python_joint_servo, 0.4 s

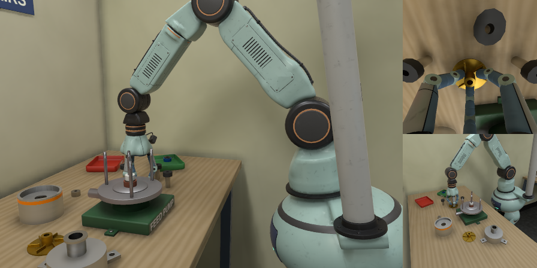R joints 3 24 107 1 38 -145, 449 -28 17, 0 0 -100, -77 64 0, 25, tips 0 -20 146, 19 11 146, -18 10 145. Torso joints 165. Base. Camera 26 799 356, 25 -95 -20, -97 -26 0
arm.servo_j([0.059, 0.415, 1.865, 0.018, 0.672, -2.525])
arm.gripper.move(0.025)
arm.move_thumb(0.000, -0.020, 0.146)
arm.move_index(0.019, 0.011, 0.146)
arm.move_middle(-0.018, 0.010, 0.145)
torso.move(0.165)
base.move(0.000, 0.000, 0.000)

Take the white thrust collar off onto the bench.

arm.servo_j([0.058, 0.342, 1.848, 0.017, 0.762, -2.521])
arm.gripper.move(0.032)
arm.move_thumb(0.000, -0.025, 0.146)
arm.move_index(0.021, 0.012, 0.146)
arm.move_middle(-0.021, 0.012, 0.147)
